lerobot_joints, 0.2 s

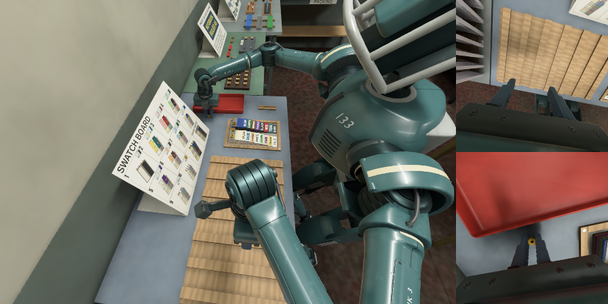R joints 78 43 -85 72 -97 84 -61, 554 -304 822, 0 0 -100, -100 1 0, 15. L joints 95 72 -69 126 -72 110 57, 329 290 1031, -1 0 -100, -1 -100 0, 66. Torso joints 341. Base. Camera 331 442 1515, 12 -60 -79, -99 -12 -5
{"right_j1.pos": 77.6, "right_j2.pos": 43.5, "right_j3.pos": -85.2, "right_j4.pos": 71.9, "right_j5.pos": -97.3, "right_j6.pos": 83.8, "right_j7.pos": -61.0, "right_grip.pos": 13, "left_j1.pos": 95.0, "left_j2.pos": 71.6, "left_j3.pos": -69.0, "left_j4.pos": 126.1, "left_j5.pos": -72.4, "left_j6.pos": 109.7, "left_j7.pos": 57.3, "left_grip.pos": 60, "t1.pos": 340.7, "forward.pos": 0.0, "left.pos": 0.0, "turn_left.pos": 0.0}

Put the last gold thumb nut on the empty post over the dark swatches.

{"right_j1.pos": 80.2, "right_j2.pos": 44.1, "right_j3.pos": -85.2, "right_j4.pos": 73.1, "right_j5.pos": -96.0, "right_j6.pos": 86.3, "right_j7.pos": -60.5, "right_grip.pos": 0, "left_j1.pos": 94.5, "left_j2.pos": 71.9, "left_j3.pos": -69.3, "left_j4.pos": 126.5, "left_j5.pos": -73.0, "left_j6.pos": 109.2, "left_j7.pos": 57.2, "left_grip.pos": 60, "t1.pos": 344.9, "forward.pos": 0.0, "left.pos": -0.1, "turn_left.pos": 0.0}
